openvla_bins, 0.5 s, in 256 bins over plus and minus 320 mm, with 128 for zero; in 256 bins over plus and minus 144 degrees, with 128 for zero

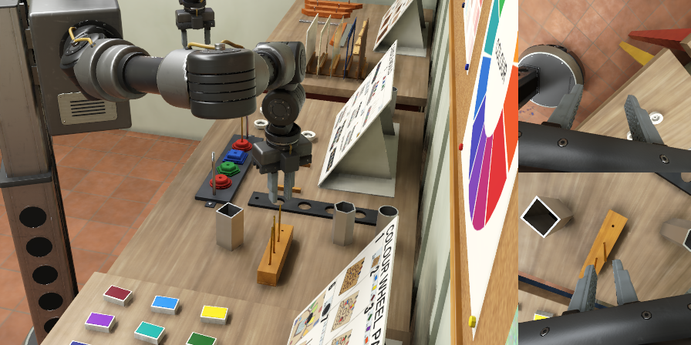R 44 45 1280, -1 85 52, 91 -21 36, 22. L -193 -379 1919, -1 85 52, 96 -13 24, 56. Base. Camera 860, 2 -85 -52

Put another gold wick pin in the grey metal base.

128 147 141 128 128 128 52 128 128 128 128 128 128 130 128 128 128
